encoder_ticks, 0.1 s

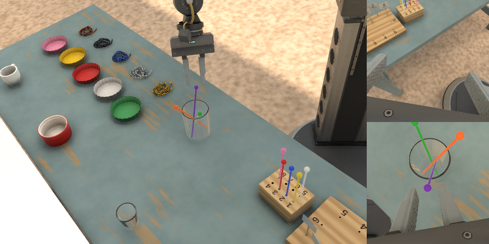R joints 66 117 -80 131 -48 -3 -86, 291 -568 150, 45 4 -89, 17 -98 4, 28. L joints 85 35 -63 126 -65 5 -90, 445 29 288, 7 -73 -68, -99 3 -14, 110. Torso joints 736. Camera 1066 -449 834, -66 -15 -73, -9 99 -12
2797,3383,1143,3538,1506,2010,1067,28,3019,2442,1329,3480,1313,2099,1021,110,736

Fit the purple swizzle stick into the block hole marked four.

2796,3367,1120,3530,1523,1990,1061,28,3019,2443,1329,3480,1313,2099,1021,110,736
